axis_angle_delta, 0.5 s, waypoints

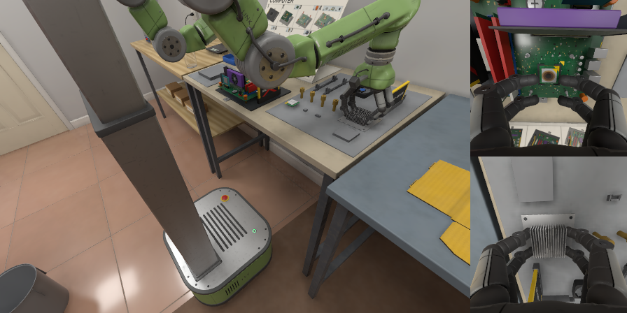R 451 -308 826, 0 0 -100, 3 100 0, 48, tips 18 -32 146, 18 32 146, -18 32 146, -18 -32 146. L 412 138 856, 0 0 -100, 3 100 0, 29, tips 18 22 131, 18 -23 131, -18 -23 131, -18 22 131. Base. Camera -133 -555 1193, 37 65 -66, 80 -58 -13

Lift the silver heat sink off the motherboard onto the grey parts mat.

right position: 0.0 0.0 -0.1; rotation: 0.12 0.15 0.98 0.3; gripper: 4.9; thumb: 0.0 -0.1 0.0; index: 0.0 0.1 0.0; middle: 0.0 0.1 0.0; ring: 0.0 -0.1 0.0
left position: 0.0 0.0 -2.4; rotation: -0.99 0.09 -0.04 0.1; gripper: 2.9; thumb: 0.0 0.0 0.0; index: 0.0 0.0 0.1; middle: 0.0 0.0 0.1; ring: 0.0 0.0 0.1
base: 0.0 0.0 0.0
